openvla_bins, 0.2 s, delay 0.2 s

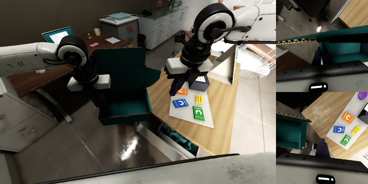R 155 3 411, -2 58 82, 99 -9 8, 0. L -162 66 429, -1 65 76, 99 -9 8, 9. Base. Head -7 50. Camera 1332, 0 -64 -76

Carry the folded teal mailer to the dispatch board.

128 128 128 128 128 128 0 128 128 128 128 128 128 16 145 127 115 128 128
